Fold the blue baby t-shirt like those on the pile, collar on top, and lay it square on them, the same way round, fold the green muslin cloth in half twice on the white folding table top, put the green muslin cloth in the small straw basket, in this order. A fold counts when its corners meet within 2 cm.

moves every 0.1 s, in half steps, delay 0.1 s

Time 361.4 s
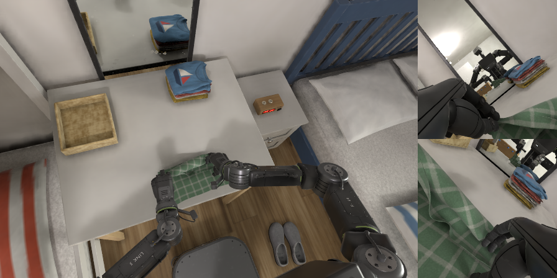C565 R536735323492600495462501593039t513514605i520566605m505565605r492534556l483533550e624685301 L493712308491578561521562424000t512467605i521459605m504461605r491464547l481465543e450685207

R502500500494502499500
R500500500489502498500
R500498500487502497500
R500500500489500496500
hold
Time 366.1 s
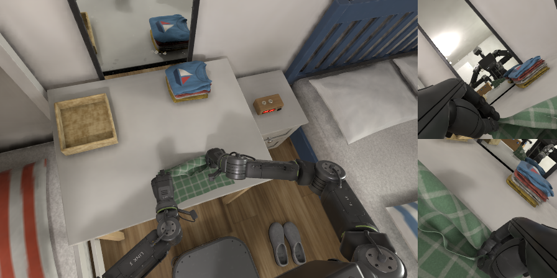C565 R534735327494599488463509592000t513535602i519544604m505542603r491536547l482535543e621684302 L493712308491578561521562424000t512467605i521459605m504461605r491464547l481465543e450685207

R505490497512502506500
R507486494514502507500
R509482494519502510500
R510478491523500511500
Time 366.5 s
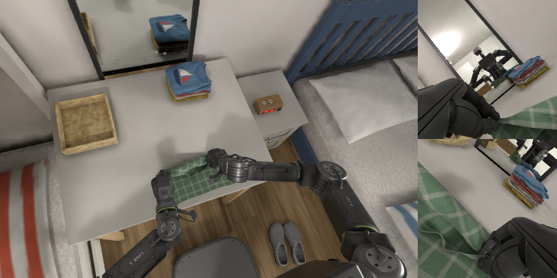C565 R535734326492599493463503593000t513535602i519544604m505542603r491536547l482535543e623685302 L493712308491578561521562424000t512467605i521459605m504461605r491464547l481465543e450685207

R510480491523500511500
R508482492521500510500
R507486494516502509500
R505488497512502506500
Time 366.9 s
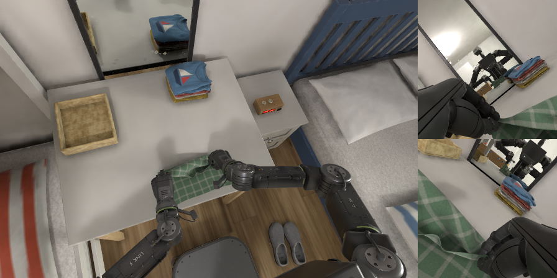C565 R536730326485599506464489593000t513535602i519544604m505542603r491536547l482535543e627686300 L493712308491578561521562424000t512467605i521459605m504461605r491464547l481465543e450685207

R503494497507500505500
R502496498
R502498498
hold
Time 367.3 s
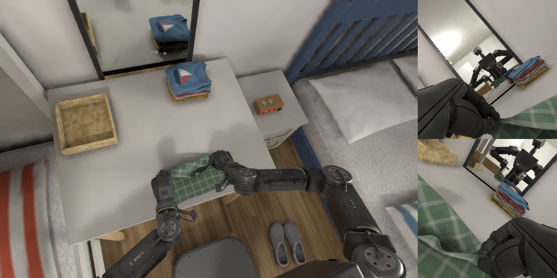C565 R536729326483598511464483592000t513535602i519544604m505542603r491536547l482535543e629687299 L493712308491578561521562424000t512467605i521459605m504461605r491464547l481465543e450685207

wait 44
R504494499502502502500 L502500498
R506490499507502503500
R511484495512502506500 L503502495
R513480495514500507500 L503502495
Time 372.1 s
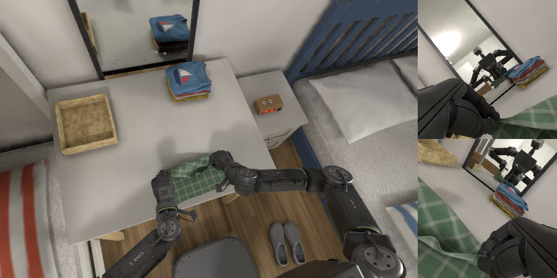C565 R536728326482598512465482592000t513535602i519544604m505542603r491536547l482535543e629687299 L493713308491578561521562424000t512467605i521459605m504461605r491464547l481465543e450685207

R519474492519500510500e525496494 L505504493502498502500
R521472491521502512500 L505506493
R522472489523502513500 L504508491
R524476486525504511500 L506508488502500502500
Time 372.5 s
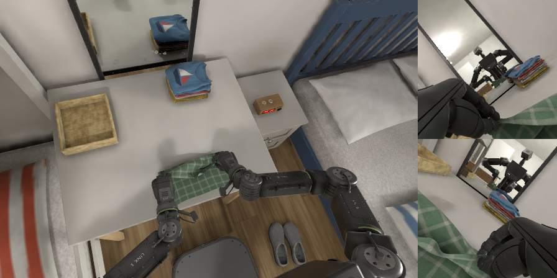C565 R539724325477595522467471590000t513535602i519544604m505542603r491536547l482535543e633686298 L493713307490578562521562425000t512467605i521459605m504461605r491464547l481465543e451686207

R523480485525504511500 L505508487504500501500
R523484483527504510500 L507510484505500503500
R520486481525506511500 L507510484507500503500
R520488481527506510500e518532463 L506512482
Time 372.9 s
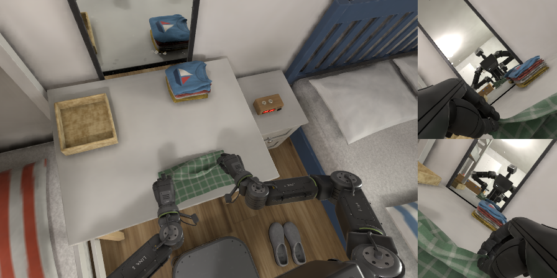C565 R542720323471589536471456585000t513535602i519544604m505542603r491536547l482535543e638688295 L494715305489577563521564426000t512467605i521459605m504461605r491464547l481465543e452687205

R519492477525508511500e518542451 L508512480506500501500
R521496475527508510500e518546443 L509514477507500503500
R520502471525506509500e517544441 L510518473509500502500
R519510467525502509500e519540440 L512524471509500502500
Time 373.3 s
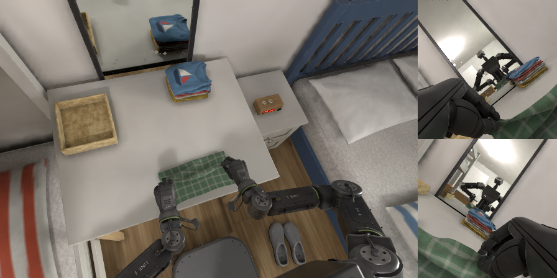C565 R545719320468581549477443579000t513535602i519544604m505542603r491536547l482535543e641694288 L495717302488574566520567428000t512467605i521459605m504461605r491464547l481465543e452688203

R517518467522500507500e519540438 L511528469507500503500
R515526468520500506500e515536439 L512528471507500503500
R512526473515500503500e510530446 L508526474
R509526477511500502500e506522456 L507522478504500501500
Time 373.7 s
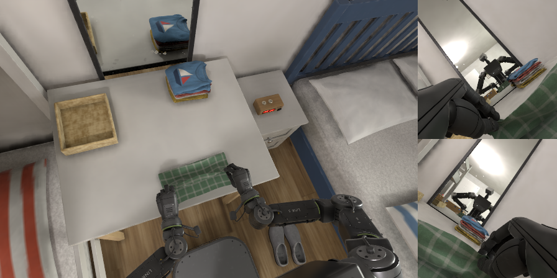C565 R548721316465572560481432571000t513535602i519544604m505542603r491536547l482535543e644700278 L497721298487571569519570431000t512467605i521459605m504461605r491464547l481465543e454690199

R506520482509500502500e505518466 L506516482
R505516487e502514473 L506512488
Re502510481 L503506493
R503504495
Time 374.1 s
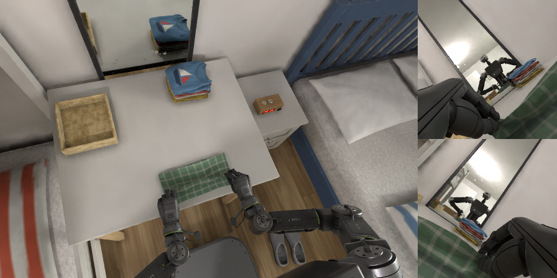C565 R550724313464569563481428567000t513535602i519544604m505542603r491536547l482535543e645704271 L498725295487570570519571433000t512467605i521459605m504461605r491464547l481465543e455691197

hold
hold
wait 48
R502500498502500500500 L501502496502500502500
R503504495504500501500e501506485 L503504493504500501500
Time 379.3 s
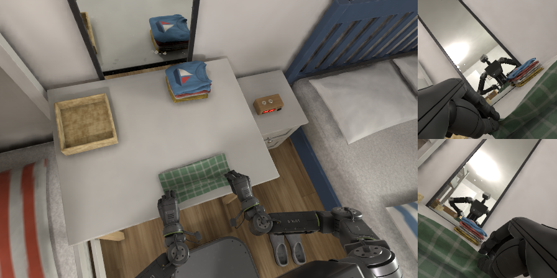C565 R550725312464568564481428567000t513535602i519544604m505542603r491536547l482535543e646704270 L498725294487570570519571433000t512467605i521459605m504461605r491464547l481465543e455691197

R504508491506500501500e503510477 L504508491509500502500
R508510488509500502500e504512470 L506512488511500502500
R509514486511500504500 L505516487513500503500
R509518484513500503500 L507518484515500503500
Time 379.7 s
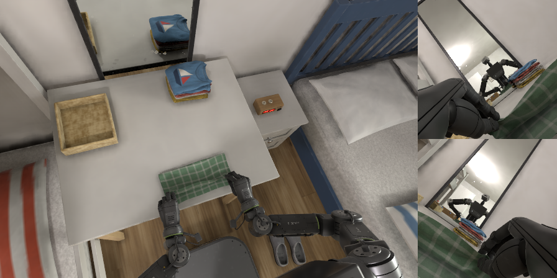C565 R550726311464566566482426565000t513535602i519544604m505542603r491536547l482535543e646705267 L498726293486567573518574435000t512467605i521459605m504461605r491464547l481465543e456692196

R507522484513500505500 L506522482515500503500
R507524484513500503500 L506522482515500503500
R507520484513500503500 L507520484513500503500
R505516487511500504500e498508480 L507518486511502504500
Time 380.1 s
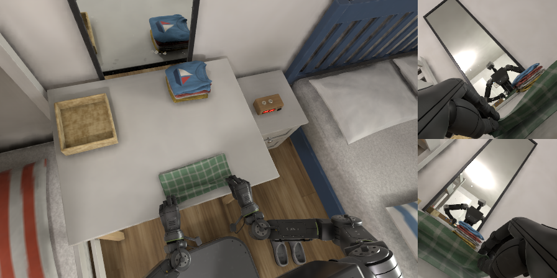C565 R551729309462560570484421559000t513535602i519544604m505542603r491536547l482535543e646707264 L499729291485561578517579442000t512467605i521459605m504461605r491464547l481465543e458695194

R504514489509500502500e497510476 L506514490
R503510493e497510476 L503510493505500503500
R503506495504500501500 L501506496
hold
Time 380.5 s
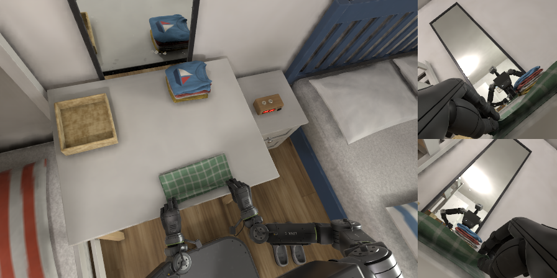C565 R552732307462556573485418555000t513535602i519544604m505542603r491536547l482535543e646708260 L500732289485556581515583446000t512467605i521459605m504461605r491464547l481465543e460696194

hold
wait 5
L502498498502500500500
hold
hold
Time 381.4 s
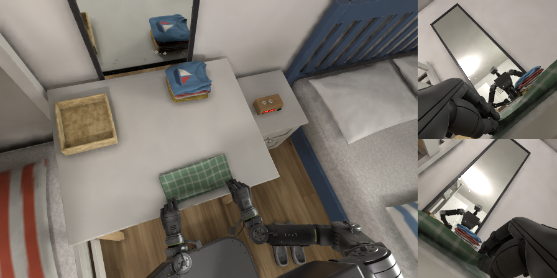C565 R552732307461555574485417554000t513535602i519544604m505542603r491536547l482535543e646708259 L500732289484555582515583446000t512467605i521459605m504461605r491464547l481465543e460697194

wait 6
L500496500
L500494500t502486494i498504498m501503497r500500501l500500501
L500492500t501503498i500490501m501488500r500501503l501501502
L502492500t500516500i500481501m501477501r501502507l501502506
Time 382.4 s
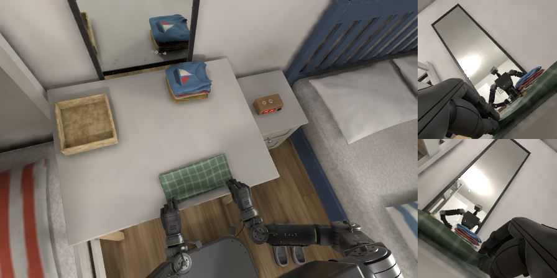C565 R552732307461555574485417554000t513535602i519544604m505542603r491536547l482535543e646708259 L500732289484555582515583447000t513467605i520459605m504460605r491464547l481465543e460697194

L502492500t500519500i500478500m501478501r500501504l500502504
L500492500i500483499m500485500l500501502
L500492500t500507500i500492499r500500502l500500501
L500492500m500499500
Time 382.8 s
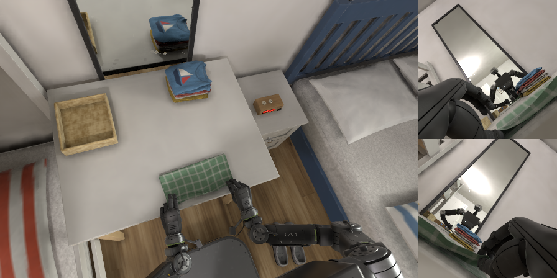C565 R552732307461555574485417554000t513535602i519544604m505542603r491536547l482535543e646708259 L500731290484555582515583447033t513483605i520438606m505437605r491466552l482467547e460696194

L500492498t499502500
L500492498r500500502l500500501
L500492498l500500501
L502492500
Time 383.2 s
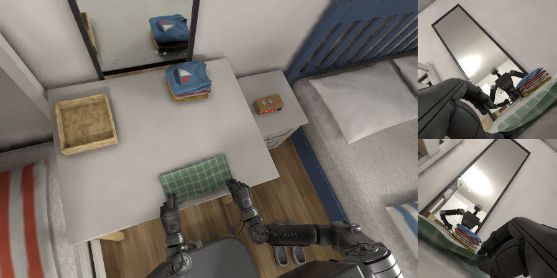C565 R552732307461555574485417554000t513535602i519544604m505542603r491536547l482535543e646708259 L500730290484555582515583447036t512485605i520437606m505437605r492466554l482467548e459696193

hold
L502496500t500499500l501500501
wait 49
R500496500 L499498496
R500494500t501506498i500498499m500501500r500500501l500500501 L498498492
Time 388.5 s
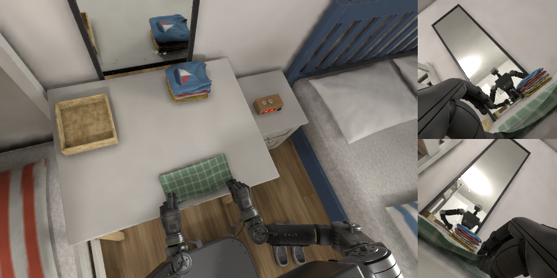C565 R552732307461555574485417554000t513535602i519544604m505542603r491536547l482535543e646708259 L500729290484555582515583447035t512484605i520437606m505437605r492466555l482467550e459696193

R500492500t500492501i501509501m500512502r500499503l501499504 L499498488
R502492500t500482502i501518501m500520502r500498507 L498500484
R502492500t500480502i500519501m500519502r500499504l501498506 L498500482
R502492498i500512500l500499504 L496500480
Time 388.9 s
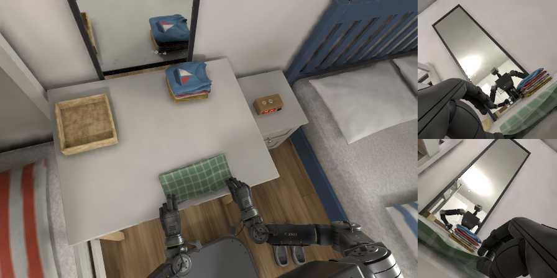C565 R552731307461555574485417554010t513529603i520551605m505552605r491535550l482534546e646708260 L499729288484555582515583447035t512484605i520437606m505437605r492466555l482467550e458695192

R500492498t500494500r500500502l500499502 L495498479
R500492498m500501500l500500501 L497498478
R502492500 L497498478
R502492500r500500502 L498500482
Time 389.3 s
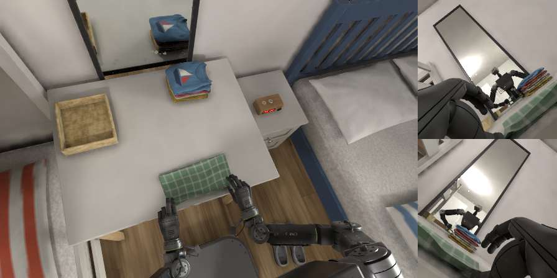C565 R552730307461555574485417554035t513516604i520563605m505563606r491534554l482533549e646708260 L498729285484555582515583447035t512484605i520437606m505437605r492466555l482467550e457693190

R502492500 L496500484
R500492498 L499500488
L500498490
R502496498
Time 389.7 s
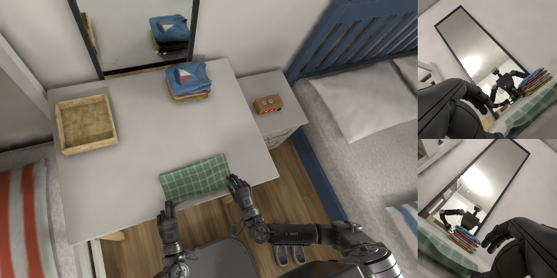C565 R552729308461555574485417554036t513515604i520563605m505563606r491534555l482533550e647708260 L498729282484555582515583447035t512484605i520437606m505437605r492466555l482467550e457692189

R505498497 L499498494
R509498494 L499498496498500500500
R514500489 L499496494
R517500486 L499492494
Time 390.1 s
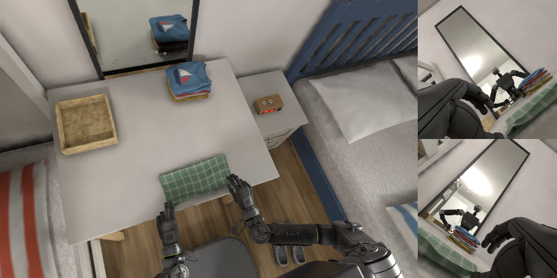C565 R552729307461555574485417554036t513515604i520563605m505563606r491534555l482533550e647708260 L498729282484555582515583447035t512484605i520437606m505437605r492466555l482467550e456692188

R525500482 L495488495498500498500
R529498483 L493484495496500499500
R532496489498500498500 L491476496491500498500
R530490497 L488470494489500498500
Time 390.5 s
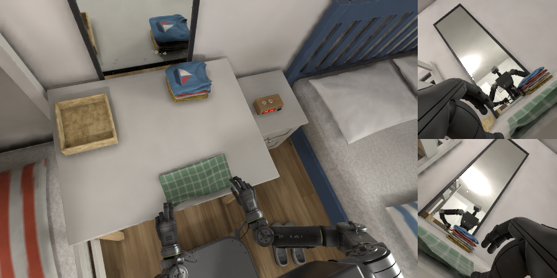C565 R556729305461555574485417554036t513515604i520563605m505563606r491534555l482533550e650706258 L497727281485557581515582445035t512484605i520437606m505437605r492466555l482467550e455690187

R527482502493502497500 L487464497487500497500
R524474505489502498500 L489464498487500497500
R520468506487500497500 L492464502487500497500
R516464507485500497500 L492466502489500496500e480470504
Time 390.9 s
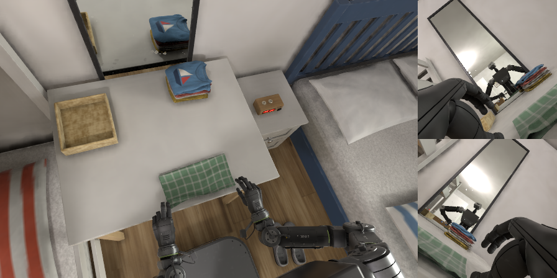C565 R560727305462558572484419557036t513515604i520563605m505563606r491534555l482533550e655703259 L495722280486563576517578439035t512484605i520437606m505437605r492466555l482467550e452685186

R514462507485500495500 L493466504489500496500
R512462506485500495500 L494468501489500496500
R500504498502500500500 L500500498500500500500
R495516495507500503500 L500498498
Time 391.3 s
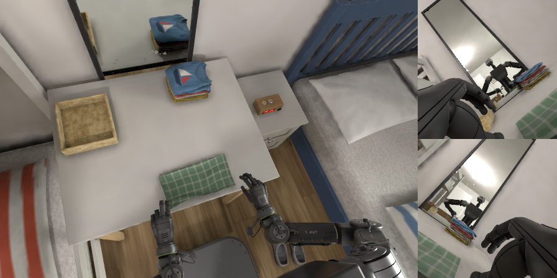C565 R563721306464565566482425564036t513515604i520563605m505563606r491534555l482533550e659700260 L494719281487566574518575436035t512484605i520437606m505437605r492466555l482467550e450682187

hold
hold
hold
hold
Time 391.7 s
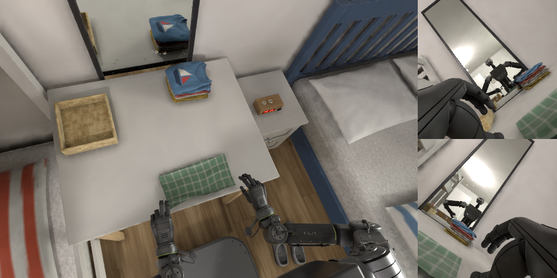C565 R562723306463563568483423562036t513515604i520563605m505563606r491534555l482533550e658701259 L494719281487567573518574436035t512484605i520437606m505437605r492466555l482467550e450682187

B495493500
B486481500
B477469500
B473463500
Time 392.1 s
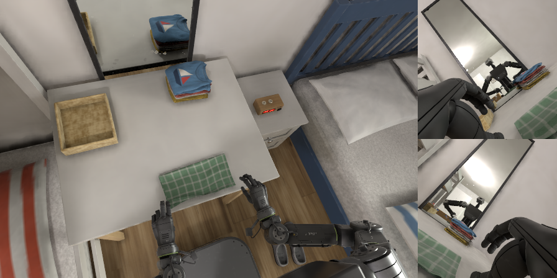C565 R565723305464563568482423562036t513515604i520563605m505563606r491534555l482533550e661701258 L496719280487567573518574436035t512484605i520437606m505437605r492466555l482467550e453682185

B473463500
B479470500
R492500502 B488483500
hold
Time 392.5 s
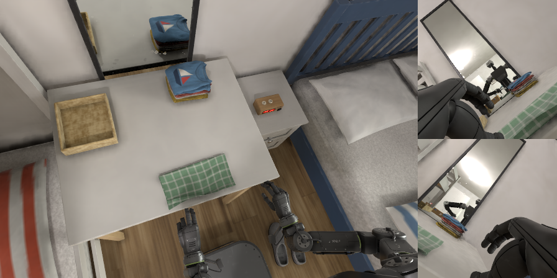C565 R585723300463563568483423562036t513515604i520563605m505563606r491534555l482533550e679701253 L516718274486566574517575436035t512484605i520437606m505437605r492466555l482467550e471682181

hold
hold
hold
hold
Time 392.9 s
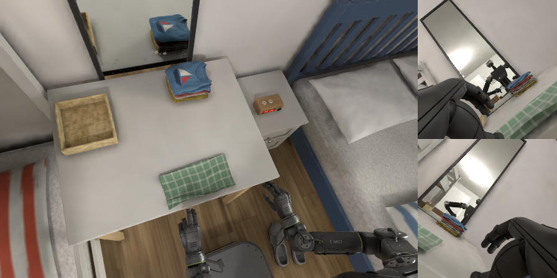C565 R584723300463563568483423562036t513515604i520563605m505563606r491534555l482533550e680701253 L516719274487567573518574436035t512484605i520437606m505437605r492466555l482467550e472682180

hold
hold
hold
R496496499498496498500 L498498500498502500500t500498500i500503500m500501500
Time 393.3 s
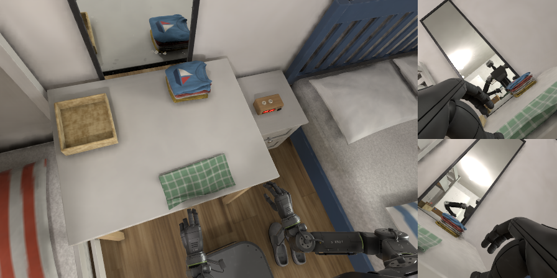C565 R585723299463563568483423562036t513515604i520563605m505563606r491534555l482533550e680701253 L517719274487566573518575436035t512484605i520437606m505437605r492466555l482467550e472682180

R489492498496492499500t500505500i500498500m500497499 L497494503498506498500t501493499i499505499m500504499r500500499l500500499
R482488500493486497500t500502500 L492490508493510497500t500498500i500502500m500502500r500501500l500501500
R473484500493482495500t500505500i500498500 L486490511491514498500
R466480502488476494500t500511498i500495499m500494499r500500498l500500498 L483488514489518496500
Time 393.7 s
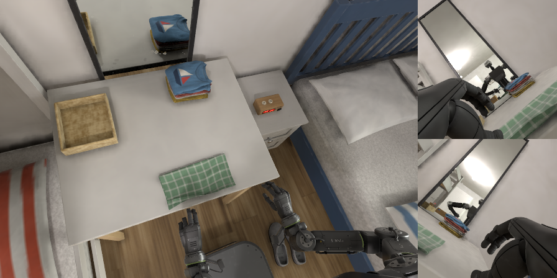C565 R583722299461565566480425563031t513518604i520562605m505561605r491534555l482533550e680701254 L516718275489568573517573434028t513480604i520441605m505440605r492466555l482467549e471680180

R459476501486470493500t500499500i500499500m500500501r501500500l500500501 L479486517487522497500i500499500
R455476500484466491500r500500501l500500501 L477486517485524497500r500499500
R451476501484466491500r500500501 L476486520485526497500
R449476499486466491500 L476486522485526497500
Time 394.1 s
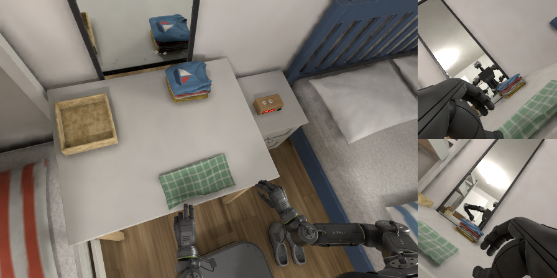C565 R576719300455571554467430564027t513520604i520560605m505560605r492534555l482533550e680699260 L513717278498573568510568427030t513482605i520439606m505439605r492467556l482468550e467672180

R449478499486466491500 L476488522483526498500
R449480499485464489500 L476490522484526500500
R447482500485464489500 L479490523484528500500
R445484500487464489500e467466573 L479492523484528500500
